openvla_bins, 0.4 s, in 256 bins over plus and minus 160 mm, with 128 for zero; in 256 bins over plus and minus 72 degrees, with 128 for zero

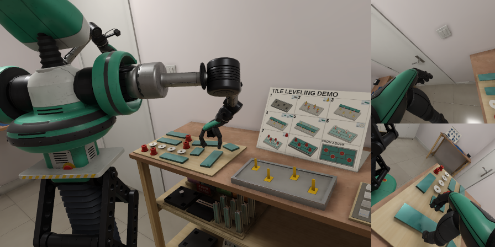R 117 98 1141, 11 93 34, -85 -9 52, 57, tips 15 11 124, 24 83 125, 6 82 125, -10 40 66, -22 39 60. L -361 -287 1324, 13 94 33, -18 35 -92, 96, tips 15 12 123, 21 -106 124, 4 -106 125, -13 -107 122, -28 -104 102. Base. Camera 1412, -13 -93 -33

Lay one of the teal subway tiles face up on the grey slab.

128 133 131 127 127 128 152 128 128 128 128 128 128 128 128 128 128 128 128 128 128 128 128 128 128 128 128 128 255 128 128 128 128 128 128 128 128 128 128 128 128 128 128 128 128 128 128
